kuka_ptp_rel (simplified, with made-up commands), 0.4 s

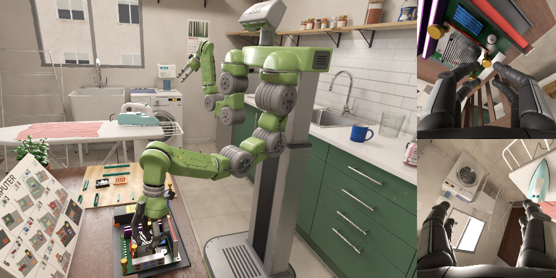R joints 72 -5 95 76 115 154 -5, 222 -631 1231, 24 -75 -62, 74 56 -39, 126, tips 18 -74 147, 18 74 147, -18 74 147, -18 -74 147. L joints 19 2 61 49 40 -127 -27, 558 382 846, 13 14 -98, -61 79 3, 22, tips 18 19 146, 18 -19 147, -18 -19 146, -18 19 147. Torso joints 641. Base. Camera 583 984 1381, -29 -90 -34, -96 29 4

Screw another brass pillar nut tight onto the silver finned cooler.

R: PTP_REL {A1 0.08, A2 -0.08, A3 -0.08, A4 0.16, A5 0.08, A6 0.00, A7 0.00}
L: PTP_REL {A1 -1.30, A2 4.43, A3 5.40, A4 -15.79, A5 -2.80, A6 -3.61, A7 53.47}
L: GRIP(22.3)
